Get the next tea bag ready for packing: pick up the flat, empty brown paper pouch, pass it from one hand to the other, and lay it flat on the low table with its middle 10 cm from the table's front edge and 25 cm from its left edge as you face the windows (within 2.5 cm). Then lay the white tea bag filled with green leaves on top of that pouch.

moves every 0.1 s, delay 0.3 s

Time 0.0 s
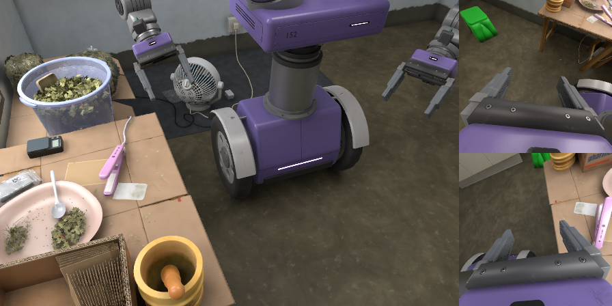C544 R470625435542567439411519460094e459512470 L607625421445563446435508576094e649516471

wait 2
R498503499502501500500
R495507497505503500500e499501500
R492511495507505500500e499500500
R489514493510507501500e499502500
R485516490512510501500e499502500
R481517488514513502500e498503500
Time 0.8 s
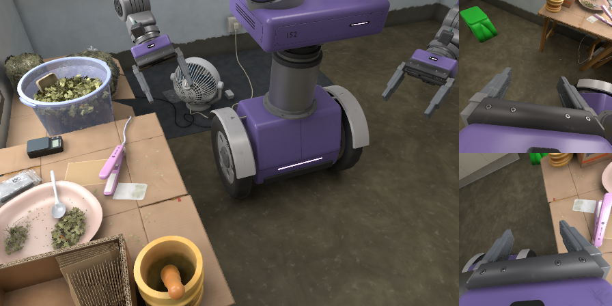C544 R468627434540570441409521463094e459512470 L607625421445563446435508576094e649516471

R477517486515516503500e498503500
R473515483514520504500e498503499
R469512481513523506500e498503499
R465507480512526507500e498503500
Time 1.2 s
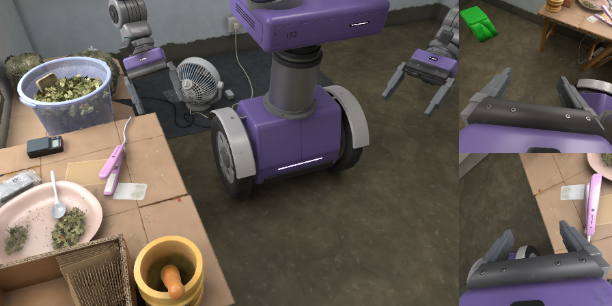C544 R461634430529581450404524484094e458513470 L607625421445563446435508576094e649516471

R463501479510529507500e498503501
R463495478507532507500e498503501
R462490479505533508500e498503501
R463485481503533509500e497503502
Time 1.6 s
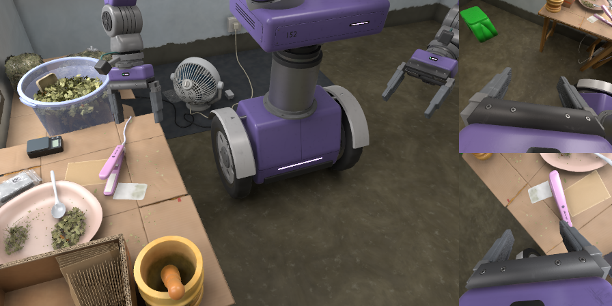C544 R447639421505592460404516524094e457515469 L607625421445563446435508576094e649516471

R465480483500533508500e497503502
R468478487498532508500e498503502
R473478490497530508500e498503501
R477478493496528507500e499502500
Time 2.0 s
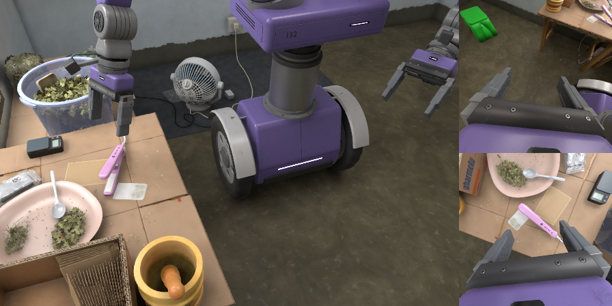C544 R429633411474592472431502573094e456517470 L607625421445563446435508576094e649516471

R481479495496524506500e499501500
R486482497496519505500e499501501
R490486499497515504500e499501501
R494491500498510502500e499502500
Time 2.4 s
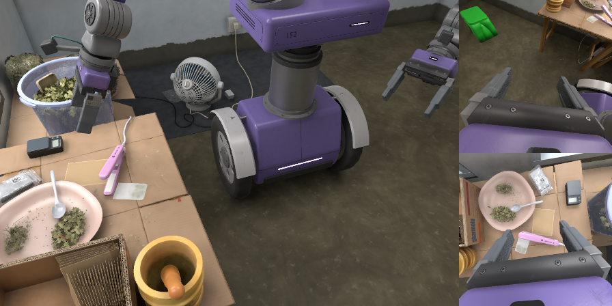C544 R420624408456588481463502593094e455518470 L607625421445563446435508576094e649516471

R497495500499505501500
hold
hold
hold
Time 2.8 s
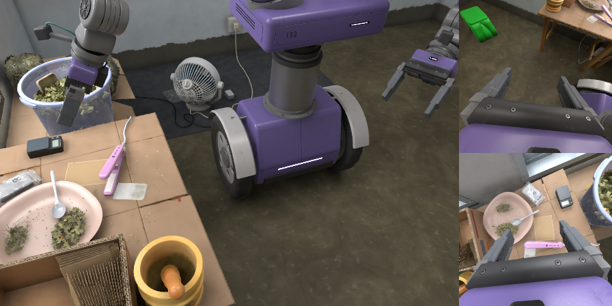C544 R416618408449585487482504598094e455518470 L607625421445563446435508576094e649516471

R500502500 L500502500
R500508500e500508500 L500507500e500507500
R500515499e500516500 L500515500e500515501
R500520500e500520500 L500520500e500520501
R499518500e501519501 L500519500e500519501
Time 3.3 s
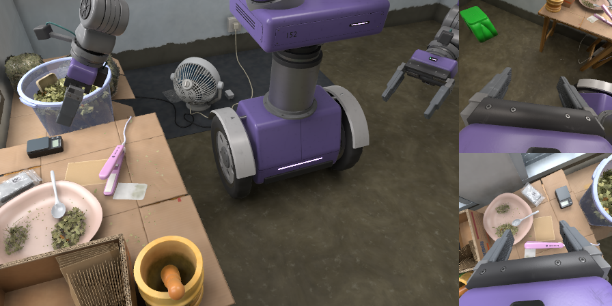C544 R416619408449585487483504598094e455518470 L607626421445563446435508576094e649516471

R500513500e500514501 L500513500e500514501
R500506500e500506500 L500505500
hold
L500501500
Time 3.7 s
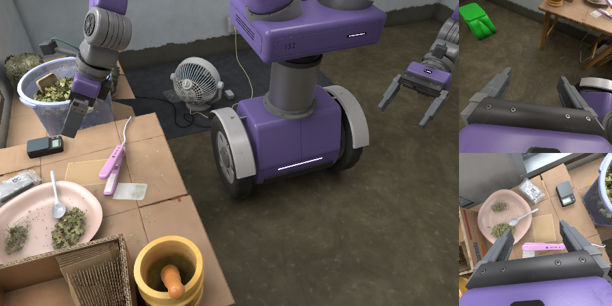C544 R416627408449585488483504598094e455526470 L607634421445563446435508576094e649524471

hold
hold
R499511501501500496500
R498523502502500491497
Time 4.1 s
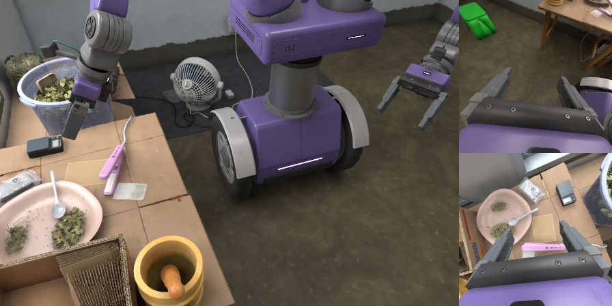C544 R416628408449585487483504598094e455528470 L607635421445563446435508576094e649526471

R497534502503500487500
R497540502503500485494
R497542502504500484500
R496541503504499484500
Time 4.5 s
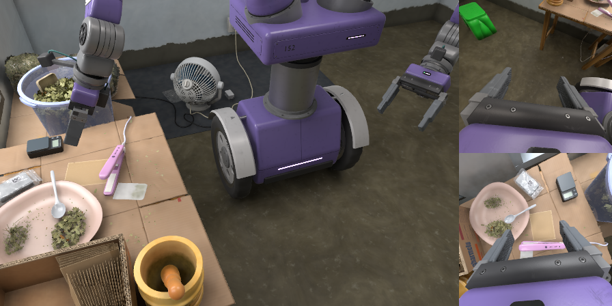C544 R415635408457590490483503599094e453531470 L607635421445563446435508576094e649526471

R497541503504499484500
R497539502503500485500
R498532501503500488500
R499523501502500492497
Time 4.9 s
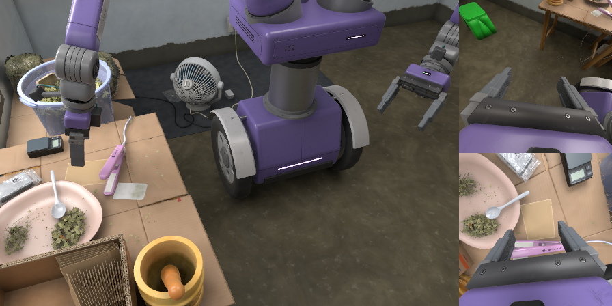C544 R413653409480598495484501599088e448549469 L607635421445563446435508576094e649526471

R500516500501500494500
R499513501501500496500
R500507500500500498497
hold
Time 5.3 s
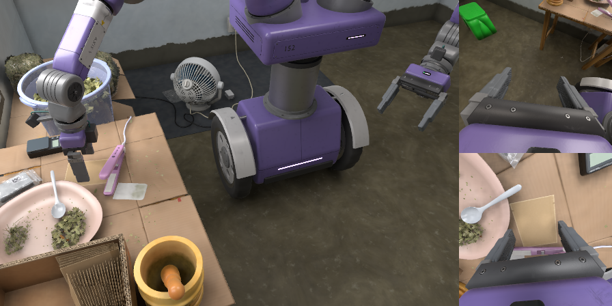C544 R413666410497600499484500599088e447568467 L607635421445563446435508576094e649526471

hold
hold
hold
hold
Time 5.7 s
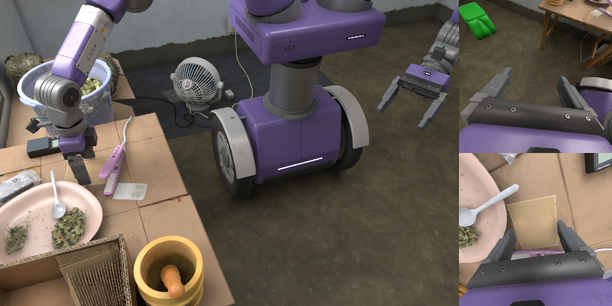C544 R413668410500600499484501599085e448573465 L607635421445563446435508576094e649526471

R500502500501500500500
R499503500
R499504500
R500505500
R500505500
R500505500
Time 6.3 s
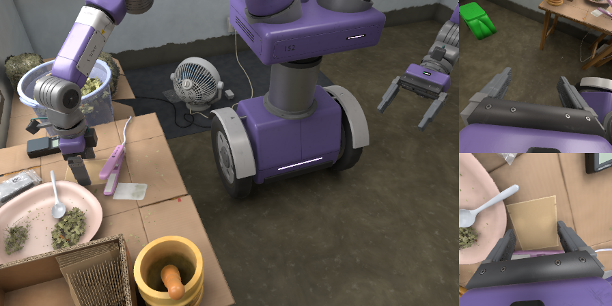C544 R413669410500600500484500599085e449574465 L607635421445563446435508576094e649526471

R500504500
R500504500
R500506500 L500500500
R500500500
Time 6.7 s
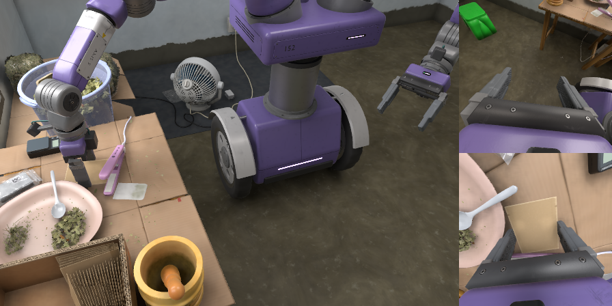C544 R413671410500600500484500599085e449576464 L607635421445563446435508576094e649526471

hold
hold
hold
hold
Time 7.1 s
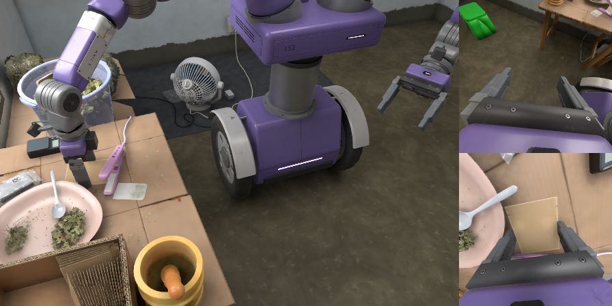C544 R413671410500600500484500599085e449576464 L607635421445563446435508576094e649526471

hold
R500501500500500500496
R500502500
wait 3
R500502500500500500496
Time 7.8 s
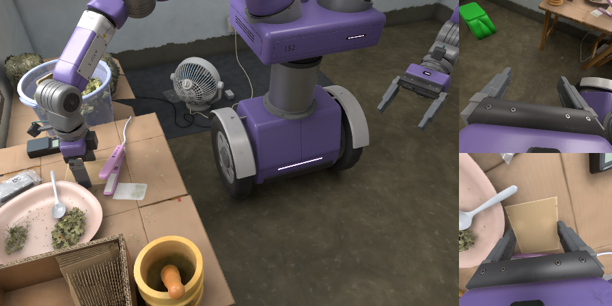C544 R413671410500600500484500599085e449576464 L607635421445563446435508576094e649526471

hold
R500502500500500500496
hold
R501502500500500500496
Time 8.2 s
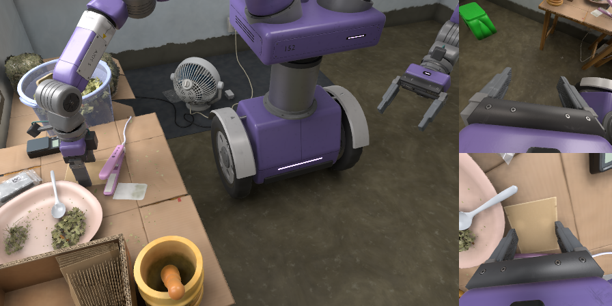C544 R413671410500600500484500599077e450576464 L607635421445563446435508576094e649526471

hold
R501502500500500500497
hold
hold
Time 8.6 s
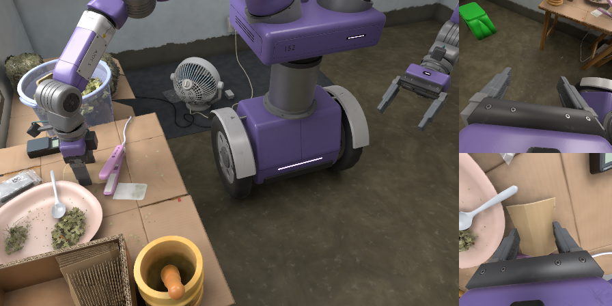C544 R413671410500600500484500599069e450576464 L607635421445563446435508576094e649526471

hold
R500501501
R501498504
R501492508
R500481508
R501473506
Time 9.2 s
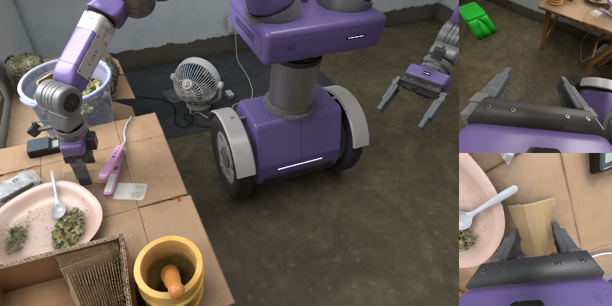C544 R413671411500600500484500599066e449575465 L607635421445563446435508576094e649526471

R501466504
R500463501
R500469500
R500478500
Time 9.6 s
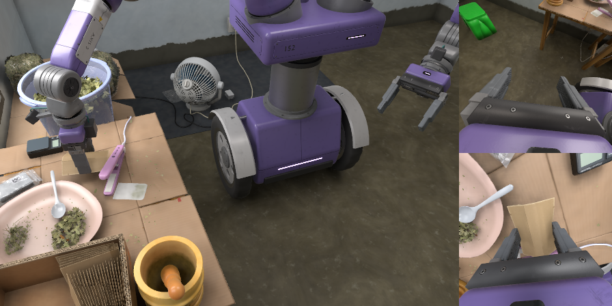C544 R413662413500600500484500599066e447567469 L607635421445563446435508576094e649526471

R500488500
hold
hold
hold
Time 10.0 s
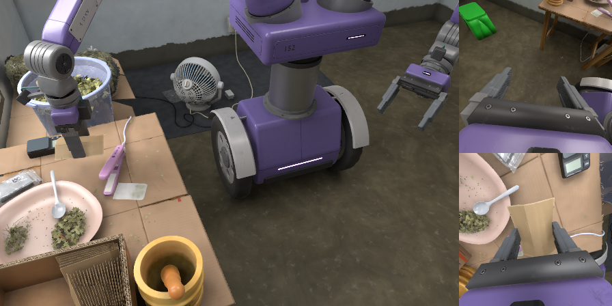C544 R413650413499600500484500599066e446557472 L607635421445563446435508576094e649526471

R510501501500499500500 L489503501497503499500
R520501503500497500500 L477506501493506497496
R528500504501496500500 L466508502489509496500
R533500505501496500500 L460509502487510495493
R537501505500496500500 L458510503487511495500
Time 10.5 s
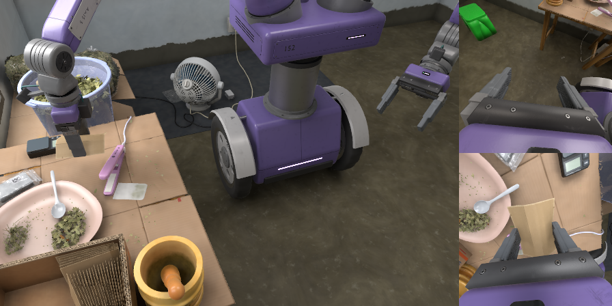C544 R415650414500600500483500599066e446556472 L605635421444563446436510577094e648526470

R537501505500496499500 L457510503486511495497
R537501504500495499500 L457511503486511495500
R537501504500495500500e503489500 L457511503486511495497
R537500505500496500500 L457510503487511495500
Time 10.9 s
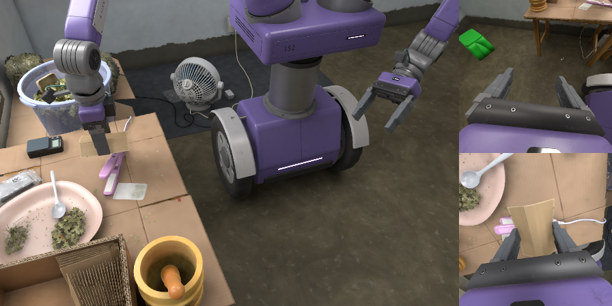C544 R429650416499600501477499597066e446548474 L588639422440557444450528582087e641533462

R537501505500496499500 L457510504487511495497
R536503504500495499500 L457510503486511495500
R535507505500495499500 L457510503486511495500
R529512504500496500500 L457510504487511495500
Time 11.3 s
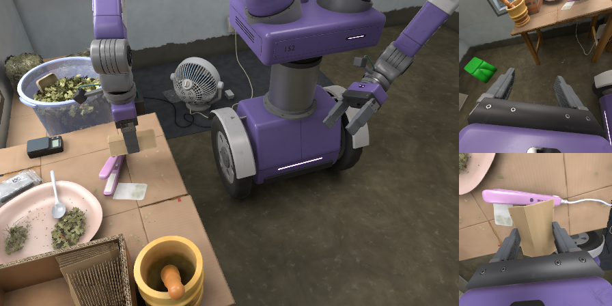C544 R445650418499600500471499596066e448542474 L569644423434549443467549581081e628543453

R522518503 L457511504487512495495
R515524501 L458511504487512495500
R508526501e497523492 L458510504486511495497
R504523500 L457510504486511495500
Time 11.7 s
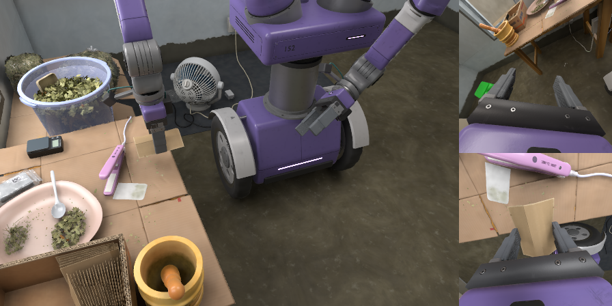C544 R460653420500600500464500593066e450540470 L550648424428543445484567573078e613552447

R502519500 L457511504487511495497
R501515500 L458511504487511495500
R500512500 L458510505487511495500
R500509500 L458511505487511495500
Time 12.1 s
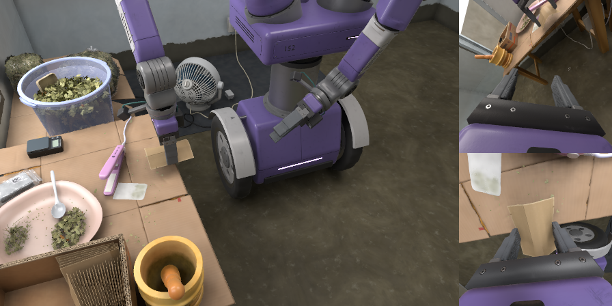C544 R465664420500600500464500593066e449548466 L531653426422537450502581558070e597560446

R500507500 L458511504486511495495
R500504500 L458511504486511495500
L459511505487510495500
L465509504489509496500
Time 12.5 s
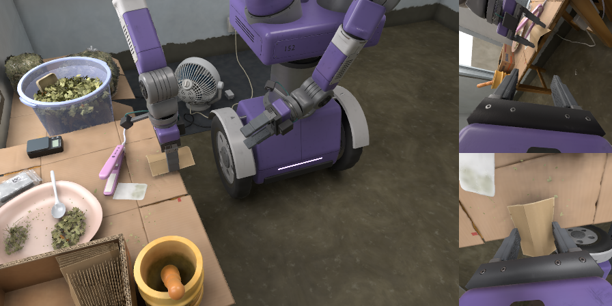C544 R465670420500600500464500593066e449553464 L512658428416534457517591539067e582566449

L474507503492507496500
L486503502496504498500
L496501501499501499497
L500500500500500500497
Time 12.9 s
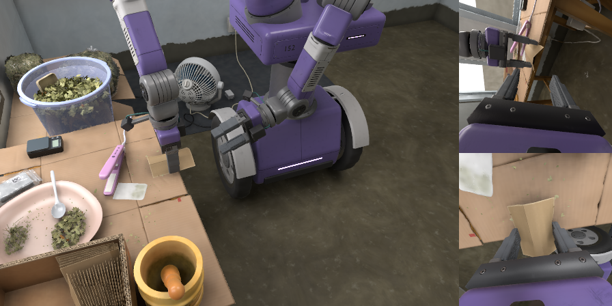C544 R465671420500600500464500593066e449553464 L493663430412532465529595515062e567574455

L500500500500500500497
hold
hold
R495500498
